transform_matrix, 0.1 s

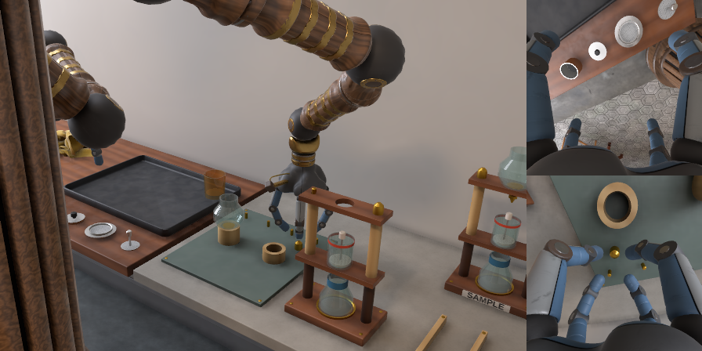R 691 -294 840, -1 0 -100, 97 26 -1, 55, tips 0 -37 179, 37 0 179, 0 37 179, -37 0 179. L 560 332 995, 0 0 -100, 0 -100 0, 195, tips 0 110 179, 110 0 179, 0 -110 179, -110 0 179. Base. Camera -626 -664 1592, 86 31 -41, 35 -94 2
right matrix: -0.256 0.967 -0.007 0.691 0.967 0.256 -0.003 -0.294 -0.001 -0.007 -1.000 0.840; gripper: 0.055; thumb: 0.000 -0.037 0.179; index: 0.037 0.000 0.179; middle: 0.000 0.037 0.179; ring: -0.037 0.000 0.179
left matrix: 1.000 0.000 -0.002 0.560 0.000 -1.000 0.002 0.332 -0.002 -0.002 -1.000 0.995; gripper: 0.195; thumb: 0.000 0.110 0.179; index: 0.110 0.000 0.179; middle: 0.000 -0.110 0.179; ring: -0.110 0.000 0.179
base: 0.000 0.000 0.000

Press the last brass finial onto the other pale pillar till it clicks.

right matrix: -0.254 0.967 0.002 0.691 0.967 0.254 -0.002 -0.293 -0.003 0.001 -1.000 0.821; index: 0.038 0.000 0.178; ring: -0.038 0.000 0.179
left matrix: 1.000 0.000 -0.003 0.560 0.000 -1.000 0.002 0.332 -0.003 -0.002 -1.000 0.995
base: 0.000 0.000 0.001
